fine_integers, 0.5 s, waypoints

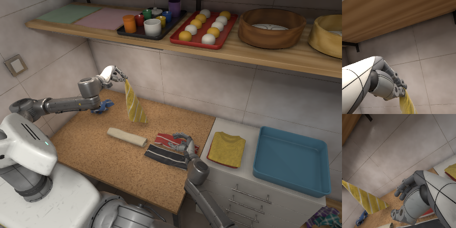R 563 -131 990, 17 95 -25, 98 -17 0, 32, tips 15 27 134, 26 75 135, 7 75 135, -11 44 71. L 716 212 1182, 64 -24 -73, -76 -34 -55, 0, tips 17 -42 136, 27 -52 135, 8 -52 136, -11 -47 60. Base. Camera -26 -429 1806, 64 33 -69, 40 -91 -5
56294,-13086,99040,-15333,-12891,-11924,3158,1468,2691,13411,2591,7477,13534,694,7461,13509,-1064,4367,7104,71601,21191,118154,-21817,16646,-10348,0,1707,-4248,13570,2688,-5190,13502,840,-5234,13575,-1077,-4699,6023,0,0,0

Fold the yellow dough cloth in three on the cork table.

56274,-13084,99041,-15332,-12889,-11926,3166,1478,2750,13405,2593,7426,13527,707,7423,13530,-1063,4312,7100,68095,13898,120271,-19565,19462,-10016,0,2005,-6538,12768,2290,-4239,13116,540,-4345,13044,-1076,-4707,6025,-13,-7,-1
